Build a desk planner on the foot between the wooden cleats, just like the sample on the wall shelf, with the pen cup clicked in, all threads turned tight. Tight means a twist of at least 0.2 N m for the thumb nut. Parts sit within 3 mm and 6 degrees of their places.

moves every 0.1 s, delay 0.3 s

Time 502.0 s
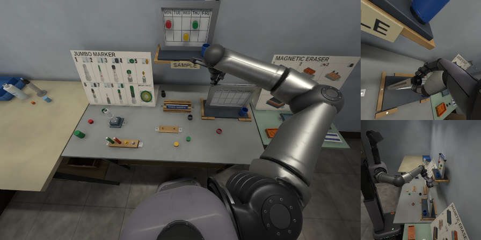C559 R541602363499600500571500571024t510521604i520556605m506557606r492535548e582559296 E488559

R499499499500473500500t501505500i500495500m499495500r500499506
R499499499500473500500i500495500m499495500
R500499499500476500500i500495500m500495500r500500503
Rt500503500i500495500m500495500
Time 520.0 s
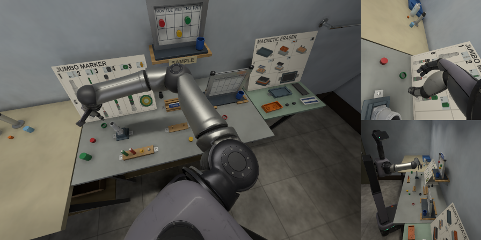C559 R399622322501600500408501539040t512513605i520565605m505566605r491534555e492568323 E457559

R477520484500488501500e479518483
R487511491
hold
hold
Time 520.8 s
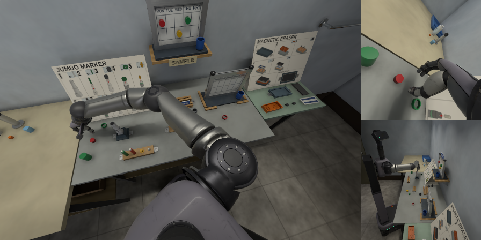C559 R384635313500600500401500512040t512513605i520565605m505566605r491534555e480578315 E457559

R499517487
R499522485t500505500i500496500m500496500
R499524486i500495500m500495500
R499523488t500505500m500495500
R500518492t500505500i500496500m500495500
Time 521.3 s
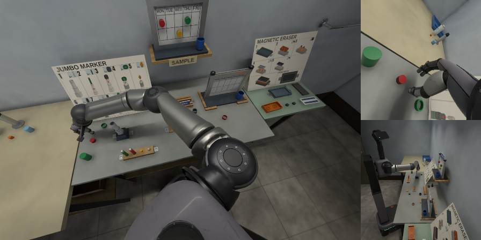C559 R384639311500600500401500512040t512513605i520565605m505566605r491534555e479579314 E457559

R500513495t500504500i500496500m500495500
R500507497t500504500i500496500m500495500
R500503498t500505500i500496500m500495500
Rt500505500i500496500m500495500
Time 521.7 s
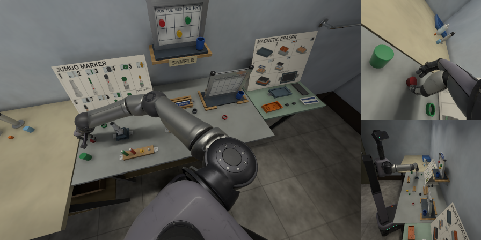C559 R383647307500600500401500512027t513519605i520559605m505559605r491534555e478582313 E457559

Rt500500499i500496500m500499500
Ri500496500
Rt500503499i500501500m500498499
Rt500506500i500501500r500500499
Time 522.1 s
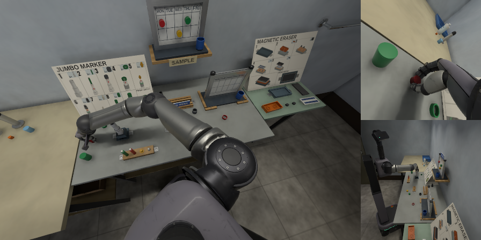C559 R383648307500600500401500513020t513523605i520555605m505555606r491534555e478583312 E457559

hold
Ri500499500r500500498
Rt500504499
hold
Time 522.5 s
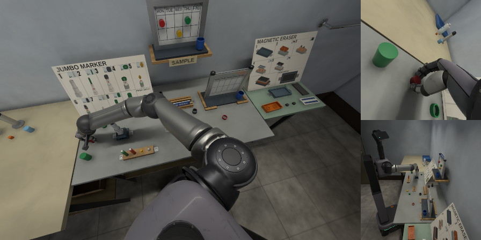C559 R383648307500600500401500513019t513523605i520555605m505555605r491534555e478583312 E457559

hold
hold
hold
R501500500
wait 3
R500497499
R500494499
R500489499501499500500e503498502
R502484499
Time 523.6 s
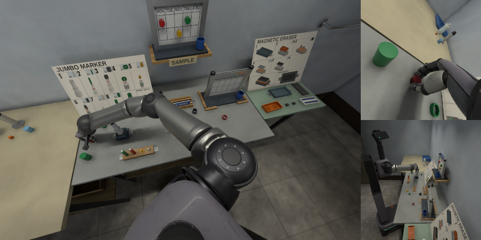C559 R383648307500600500401500513019t513523605i520554606m505555605r491534553e478583312 E457559

R508481498504496497500
R515479497507493495500
R526477495513488490500
R536477493517484487500
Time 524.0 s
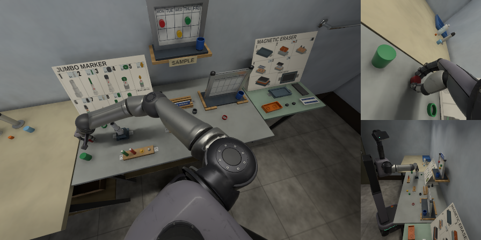C559 R384645307500600501401500512019t513523605i520555606m505555605r491534553e479581314 E457559

R542477492520481485500
R543478492520481484500e512470509
R536482493517484486500e510476506
R527487495513488490500
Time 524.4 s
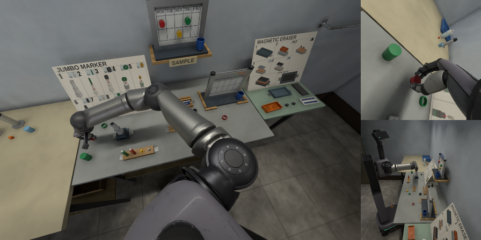C559 R393638306510598516401510498019t513523605i520555606m505555605r491534553e483572317 E457559

R516493497508492494500
R508496498
hold
R501499499500500499500
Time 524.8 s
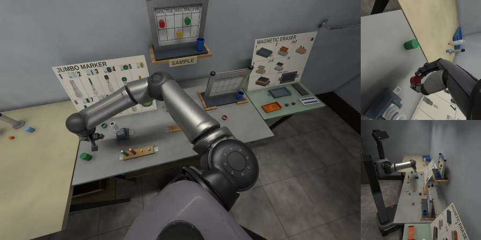C559 R404632305518591536405525484019t513523605i520555606m505555605r491534553e485565319 E457559

hold
hold
hold
B499498500
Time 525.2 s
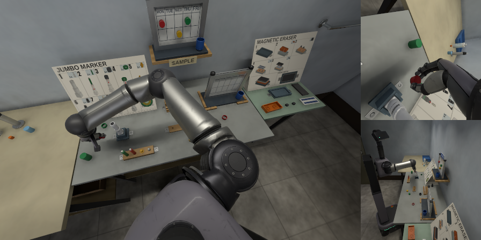C559 R405631305519590539405527483019t513523605i520555606m505555605r491534553e486565319 E457559

B495493500
B489485500
B483476500
B478469500
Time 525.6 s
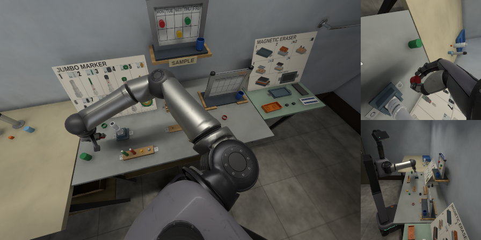C559 R406632305520590538405528483019t513523605i520555606m505555605r491534553e487565319 E457559

B473462500
B469457500
B466452500
B464448500
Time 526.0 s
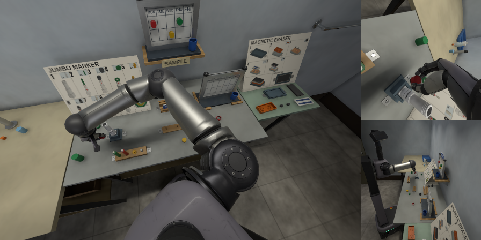C559 R406631305519590538405528483019t513523605i520555606m505555605r491534553e489565320 E457559

B462446500
B460445500
B460445500
B462446499
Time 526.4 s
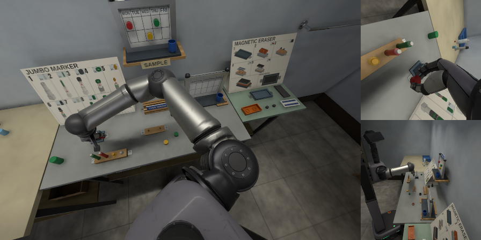C559 R406632305519590538405528483019t513523605i520555606m505555605r491534553e486565319 E457559

B464449499
B466452500
B469457500
B474463500
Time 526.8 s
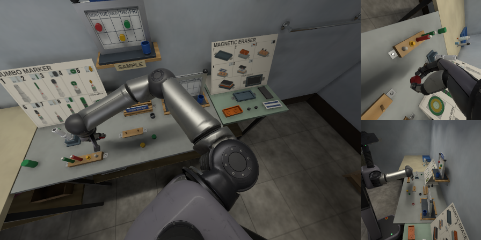C559 R405631305519590538405527483019t513523605i520555606m505555605r491534553e485565319 E457559

B479469500
B483476500
B489484500
B495493500
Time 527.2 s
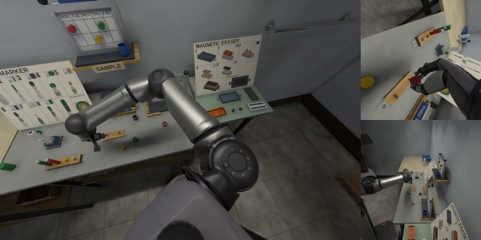C559 R405631305519590538405527483019t513523605i520555606m505555605r491534553e486565320 E457559

hold
hold
hold
hold
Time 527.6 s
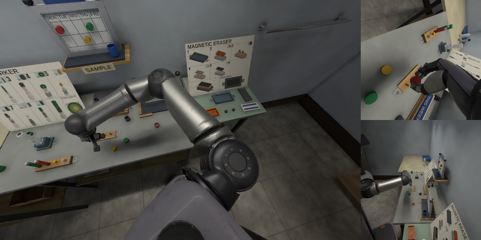C559 R405631305519590538405527483019t513523605i520555606m505555605r491534553e484565319 E457559

hold
hold
hold
R504499504503497498500
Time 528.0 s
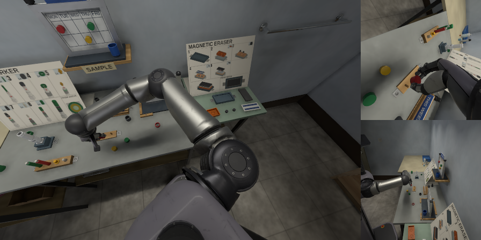C559 R405631305519590538405528483019t513523605i520555606m505555605r491534553e485565319 E457559

R509498509506494495500
R518497519512489491500
R525496527517484487500
R531495533521480485500e513486506
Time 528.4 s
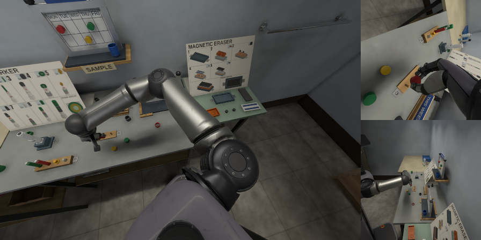C559 R406631306520590540406529482019t513523605i520555606m505555605r491534553e486564319 E457559

R536495538523478483500e516485507
R539495541524477482500e520485508
R541494545524477482500e524484509
R544494547524478482500e527484509
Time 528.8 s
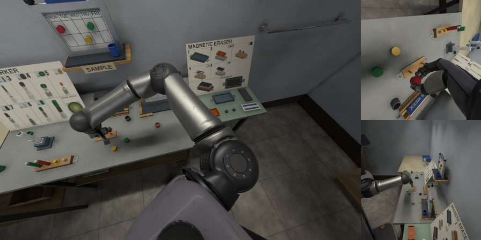C559 R414630315522577560416546472019t513523605i520555606m505555605r491534553e490559321 E457559

R545494549524478482500e530484509
R545494548524478482500e530486508
R544494547524478482500e531487507
R541495543524478482500e529489506
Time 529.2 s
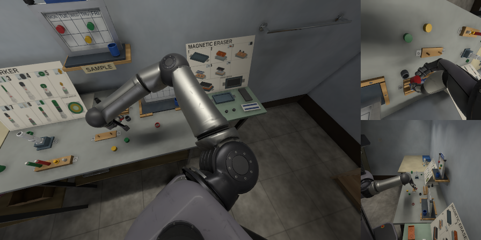C559 R428628331516553583435570469019t513523605i520555606m505555605r491534553e499554324 E457559

R538495540524478482500e528491505
R536496537524478482500
R533496535522479483500
R527497528518483487500
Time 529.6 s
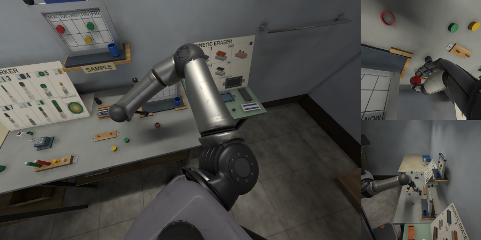C559 R442625348501526597459588477019t513523605i520555606m505555605r491534553e509550326 E457559

R519497520513488490500
R511498511508493494500
R505499504504497497500
hold
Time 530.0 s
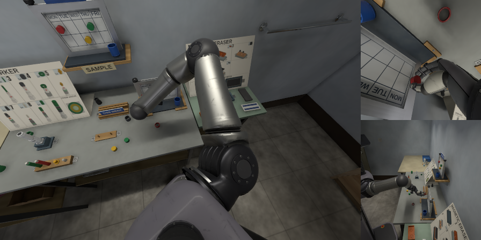C559 R452624359481504598479598492019t513523605i520555606m505555605r491534553e516548327 E457559

hold
hold
R500499501500501500500
R500499504
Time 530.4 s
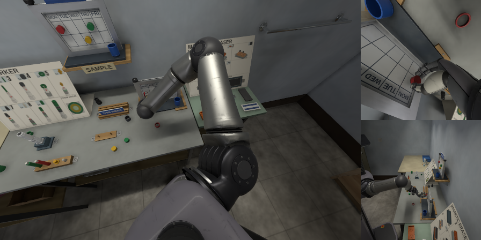C559 R454623361477500597483599496019t513523605i520555606m505555605r491534553e517548327 E457559

R499498506500501500500
R499498508500502500500
R499498508
R498499507
R498500505500500500500
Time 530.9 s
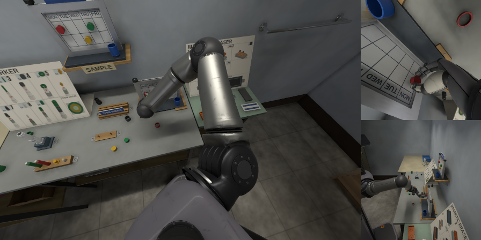C559 R454623362478500597483599496019t513523605i520555606m505555605r491534553e517548327 E457559

R499500503
hold
hold
hold
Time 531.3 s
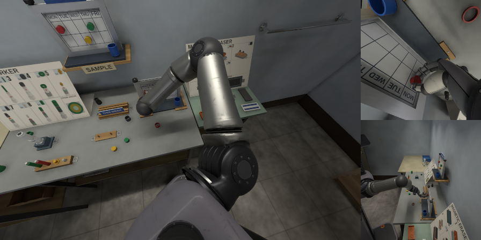C559 R453623365479500598483598496019t513523605i520554606m505555605r491534553e517548327 E457559

Rt500503500m500498500
Rt500501500m500499500
Rt500499500i500501500m500501500
Rt500498500i500503500m500502500
Rt500497500i500504500m500504500
Rt500496500i500504500m500504500
Rt500498500i500503500r500500501
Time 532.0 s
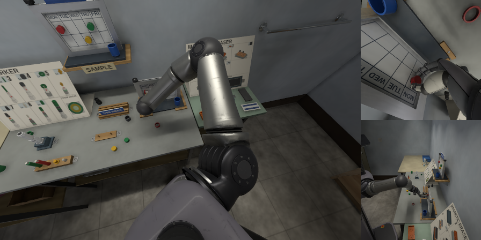C559 R453623366479500598483598496021t513522605i520555606m505556606r491534553e517548327 E457559

hold
Rr500500502
hold
hold
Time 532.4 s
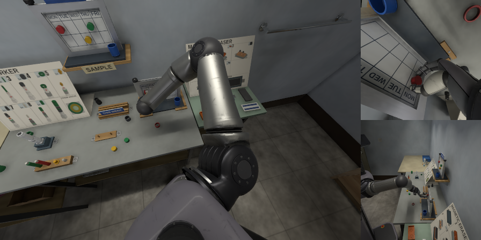C559 R453623366479500598483598496028t512519605i520560606m505560606r491534554e517548327 E457559

hold
hold
hold
R499499498
hold
hold
hold
R500499499t500497500i500503500m500503500
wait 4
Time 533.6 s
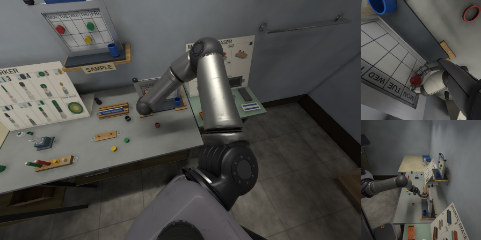C559 R453623365479500598483598496031t512518605i520561606m505561606r491534555e517548327 E457559

R500499497e503502501
R501499494
R502499489
R502499484499500500500
R498501477494502501500
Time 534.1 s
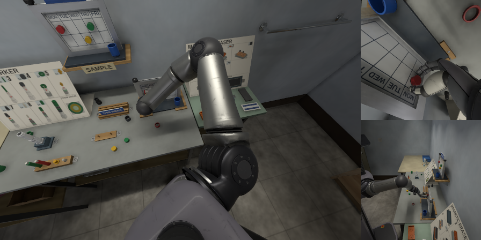C559 R453623365479500598483598496034t512516605i520563606m505563606r491534555e517548327 E457559

R492504471488504501500t500497500i500503500m500503500
R484507465479507502500
R477510460472509503500e487501498
R472511457468511504500e486504499
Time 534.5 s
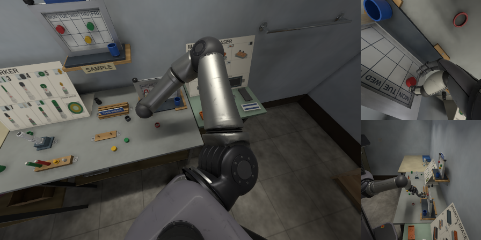C559 R453624359481506598482598491035t512516605i520563606m505564606r491534555e516547327 E457559

R470511456466511505500e486507500
R468508456465512505500e484509500
R467506457465512505500e484511500
R466505457465512505500e485515501
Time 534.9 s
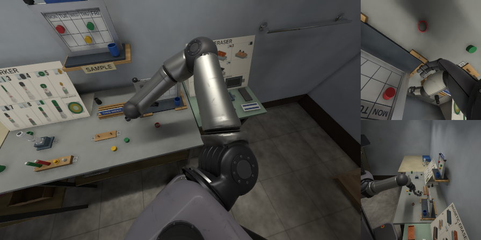C559 R445628345491537592476589461040t512513605i520565606m505566606r491534555e511548326 E457559

R466504458465511505500e484519501
R465504458464511505500e485525502
R464504457464511505500
R462504456464512505500
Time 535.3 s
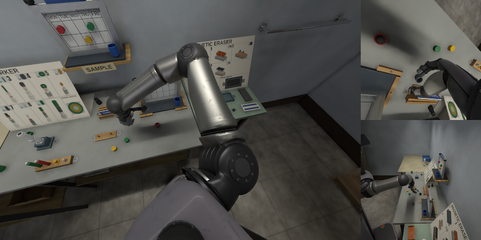C559 R435632331500570571464566434040t512513605i520565606m505566606r491534555e506553326 E457559

R460504454465512504500
R459503454466512504500
R460503455467511504500e477537493
R467503463473509504500
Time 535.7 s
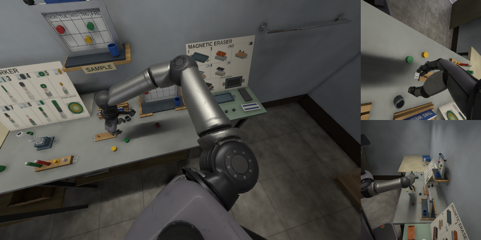C559 R422634315503593537451533419040t512513605i520565606m505566606r491534555e500562326 E457559

R476503473480507503500
R487501484489504502500
hold
R498500496498501501500
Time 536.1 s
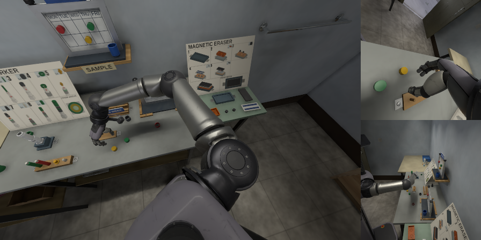C559 R411636302501600505441505419040t512513605i520565606m505566606r491534555e493572324 E457559

hold
R500499499
hold
hold
